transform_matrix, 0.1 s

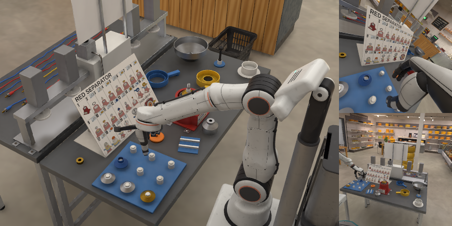R 521 -118 908, 0 -3 -100, 46 -89 3, 64, tips 21 24 176, 34 109 178, 9 110 178, -14 57 94, -30 55 85. Base. Camera -19 950 2086, 29 -71 -65, -93 -38 0
matrix: 0.890 0.456 0.001 0.521 0.456 -0.890 -0.028 -0.118 -0.012 0.025 -1.000 0.908; gripper: 0.064; thumb: 0.021 0.024 0.176; index: 0.034 0.109 0.178; middle: 0.009 0.110 0.178; ring: -0.014 0.057 0.094; little: -0.030 0.055 0.085
base: 0.000 0.000 0.000

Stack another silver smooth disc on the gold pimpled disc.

matrix: 0.842 0.539 0.004 0.528 0.539 -0.842 -0.009 -0.068 -0.001 0.009 -1.000 0.887; gripper: 0.065; little: -0.031 0.056 0.084
